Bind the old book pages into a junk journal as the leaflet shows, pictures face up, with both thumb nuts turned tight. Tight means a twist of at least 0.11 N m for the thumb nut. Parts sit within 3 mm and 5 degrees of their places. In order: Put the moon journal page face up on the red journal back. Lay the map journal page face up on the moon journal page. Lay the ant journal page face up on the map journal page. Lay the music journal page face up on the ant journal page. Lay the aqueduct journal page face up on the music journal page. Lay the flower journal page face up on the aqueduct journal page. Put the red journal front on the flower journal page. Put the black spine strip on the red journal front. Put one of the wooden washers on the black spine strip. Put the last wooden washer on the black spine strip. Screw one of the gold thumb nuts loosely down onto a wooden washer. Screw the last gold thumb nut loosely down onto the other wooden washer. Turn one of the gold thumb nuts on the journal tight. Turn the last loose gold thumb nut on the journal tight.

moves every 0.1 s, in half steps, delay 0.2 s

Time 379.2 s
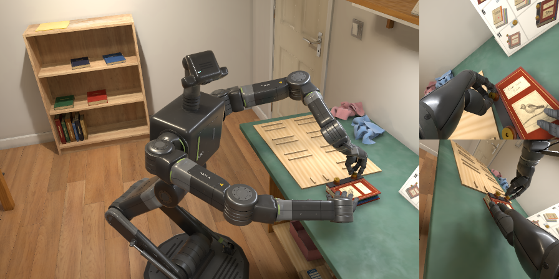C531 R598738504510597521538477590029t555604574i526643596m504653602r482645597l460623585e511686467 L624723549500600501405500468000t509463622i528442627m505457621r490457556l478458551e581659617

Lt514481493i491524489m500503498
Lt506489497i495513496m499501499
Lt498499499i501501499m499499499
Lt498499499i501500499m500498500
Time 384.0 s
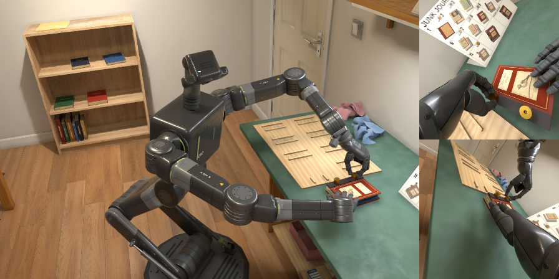C531 R598738504510597521538477590029t555604574i526643596m504653602r482645597l460623585e511686468 L626723549500600500407500537011t516469624i525441626m506445624r490458556l478459551e579662633

Lt500501500i499500500m500501500
Li500499500m500499500
Lt500502500i500499500m500498500
Lt500502500i500498500m500498500
Rm501479518 Lt500503500m500497500
Lt499506500i499491499m500489500r500501504l500500502
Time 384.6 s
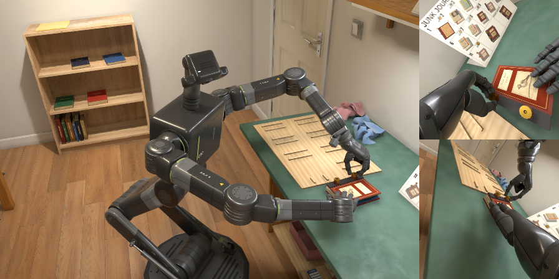C531 R598738504510597521538477590029t555604574i526643596m504653602r482645597l460623585e511686468 L625722549500600500407500537016t517471624i525439627m506443625r490458556l478459551e579662633

Lt499504500i499493499m500487500l500501503
Lt499501500m500491500r500502507l501502506
Li500499499m500498500
Lr500500504l500500503
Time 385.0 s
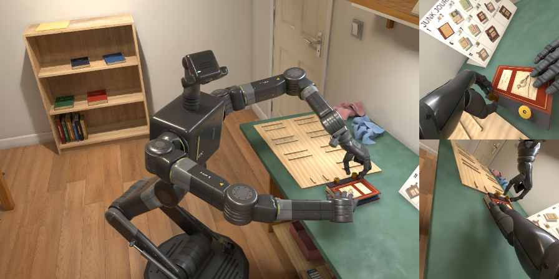C531 R598739504510597521538477590030t555604574i526643596m504653602r482645597l460623585e511686468 L625723549500600500407500537030t516476624i524432626m506432625r490459559l478459553e579662633

Lr500500502l500500502
Lr500500502l500500502
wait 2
L499498498r500500501
Lt500498500i500502500m500502500
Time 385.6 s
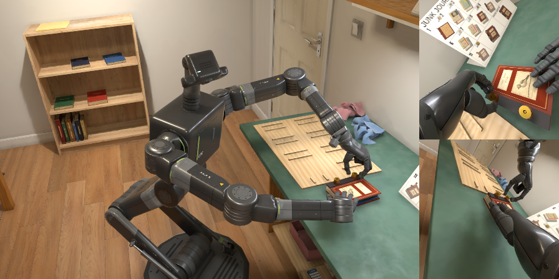C531 R598739504510597521538477590030t555604574i526643596m504653602r482645597l460623585e511686468 L625722549500600500407500537029t515475624i524431625m506432625r490460566l479461559e579662633

Lt500496500i500504500m500504500
Lt499496500
Lt499496500i500504500m500504500
Rm501479519 Lt500496500i500504500m500504500
Lt500496500i500504500m500504500
Lt500501500i500504500m500504500
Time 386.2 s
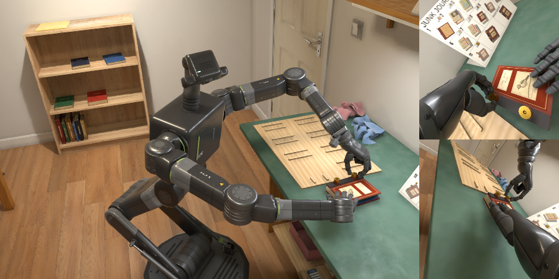C531 R598739504510597521538477590030t555604574i526643596m504653602r482645597l460623585e511686468 L625722549500600500407500537020t515471624i524436625m506436625r490460566l479460559e579662633

Rm501479518 L500498500i500504501m500504501
Rm501480518 Li500502500m500504500
Li500499500m500505500
Lt500499500i500501500m500501500
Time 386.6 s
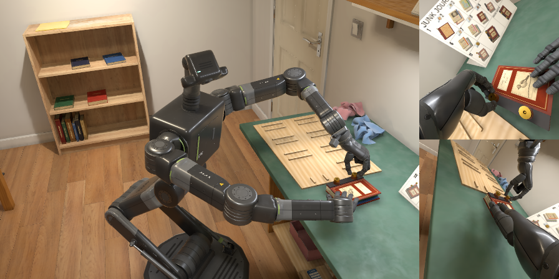C531 R598739504510597521538477590030t555604574i526643596m505654602r482645597l460623585e511686468 L625722548500600500407500537016t515471625i524440626m506441625r490460566l479460559e579662633

Rm501480517 L498498501500508500500t501490498i499507498m500504498r500500499
L497498499500516500500t502483495i498511497m499507496r500500497l500500497e498496508
L497498499500526500500t501485496i498509497l501500497
Rm500479518 L499498498500532500500t501485495i498509497r500500497
Ri500499501 L500498500498536501500r500500497l501499498
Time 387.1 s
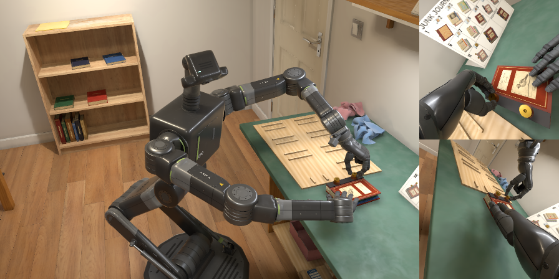C531 R598739504510597521538477590030t555604574i526643596m505654602r482645597l460623585e511686468 L625722549500600500409500541013t515470624i524441626m506443625r490460565l479460558e579661634

Ri500500501m500478518 L500498500498536501500l500500498
L499498498500536500500t498485496r500500497l500500498
L499498498499536498500t497483495i498511496m501506497r500500497l500500498
Rm501479518 L499496498499538498500t496481494i498512496m501506497l500499498
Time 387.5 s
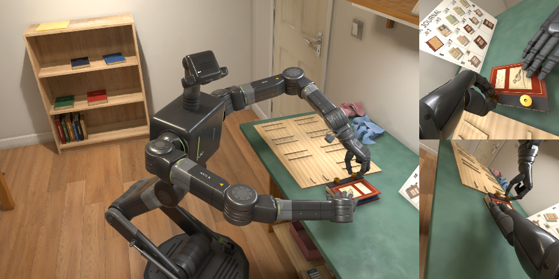C531 R598739504510597521538477590030t555604574i526644597m504653602r482645597l460623585e511687467 L625723549500600500423500564011t518469624i524441626m505445624r491460561l479460555e578663637

L497496499500538500500t497479492i498513495m500507496r499499497l500499498e499504505
L496498498500538500500t496479492l500499498
L496498498500536500500
L497498499500536500500m500508496r500499499l500499499
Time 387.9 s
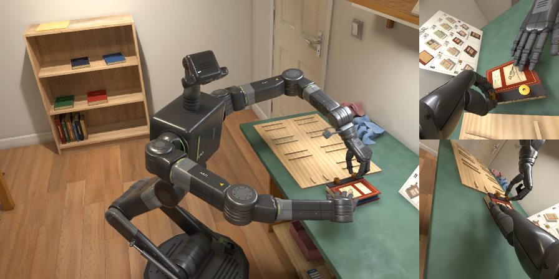C531 R598739504510597521537477590030t555604574i527644597m504653602r482645597l460623585e511686468 L625722549500600500442500581011t518468624i524441626m506444625r490459558l479459552e578665639

Ri500499500 L497496499500536500500
L497498499500532500500
L497498499500524500500t495480493r500498499
L497498499500514500500
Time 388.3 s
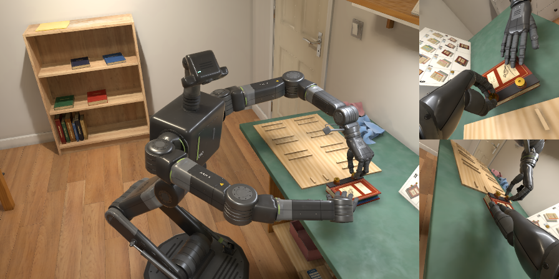C531 R598739504510597521537477590030t555604574i527643597m504653602r482645597l460623585e511686468 L625723548500600500463500593011t518468624i525441626m506444625r490459556l478458551e579668638

hold
Ri501500500
hold
Rm501479519
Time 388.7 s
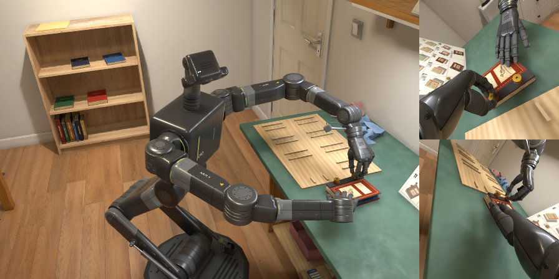C531 R598739504510597521537477590029t555604574i527643596m504653602r482645597l460623585e511686467 L625723548500600500471500596011t517468624i525441626m506444625r490457556l478458551e579669638

hold
Ri500500501 Lt495480492
Lt497490497i498506498m500504498
Lt501500500i500500501m500501500
Lt500501500i500499500m500499500
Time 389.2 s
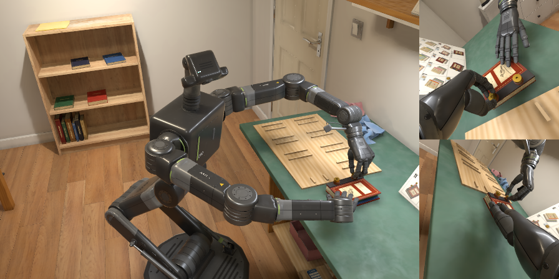C531 R598739504510597521538477590030t555604574i527644596m505654602r482645597l460623585e511686467 L625723548500600500471500596011t517468624i525441626m506444625r490457556l478458551e579669638

Ri499501499 Lt500501500i500499500m500498500
Rm501479518 Lt499502500i500498499m500498500
Ri499500500 Lt499503500i500497500m500497500
Rm500479518 Lt498507500i500491499m500489500r500502504l501502502
Rm500480517 L499498498t498505500i499493500m501488500l501502503
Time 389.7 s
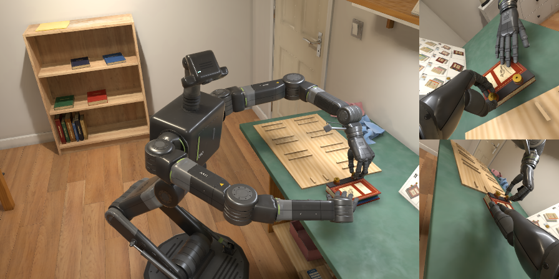C531 R598739504510597521538477590030t555604574i527645596m505654602r482645597l460623585e511686467 L625722548500600500471500596016t517471624i525439626m505441625r490457556l478458551e579669638

Lt499502500m501491500r500502507l501502506
Rm501479517 Lt499499500i499499500m501498500l500501505
Lr500501504l500501503
Lm500502500r500500502l500500502
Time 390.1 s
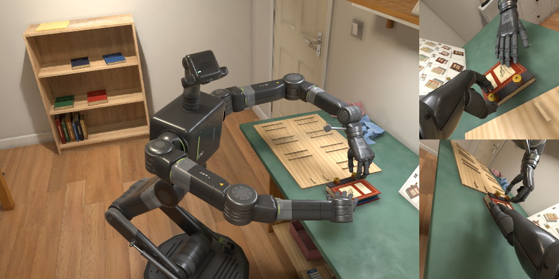C531 R598739504510597521537477590030t555604574i526644596m504654602r482645597l460623585e511686468 L625722548500600500471500596031t516476624i524431626m506430625r490459561l479460555e579669637

Lr500500502l500500502
Rm501479518 Lr500500502
Rm501478518
L497498499500496500500
Rm501478519 L497498499500476500500
L500498500500454500500
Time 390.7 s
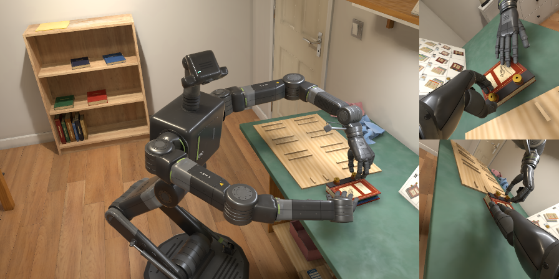C531 R598739504510597521537477590030t555604574i526644596m504653602r482645597l460623585e511686468 L625722548500600500471500596029t515475624i524431625m506432625r490460566l478461559e579669637

L500498500502436499500e495460503
L498498501502426499500
Rm500478519 L497496499500420500500e504496486
L499498498500408500500e508518474
